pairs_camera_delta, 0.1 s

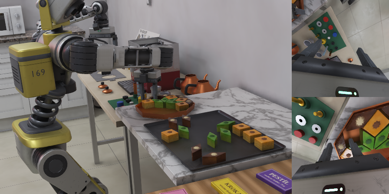R 14 0 1705, 7 95 29, 88 7 -46, 52. L -194 -207 1797, 7 95 29, -91 -5 41, 110. Base. Camera 528, -7 -95 -29

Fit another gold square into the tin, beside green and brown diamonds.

R: position x=+0 y=-6 z=-2 rotation rx=+0.1 ry=+0.1 rz=+0.0 | L: position x=+0 y=+0 z=+0 | base forward=+0 left=+0 turn_left=+0.0
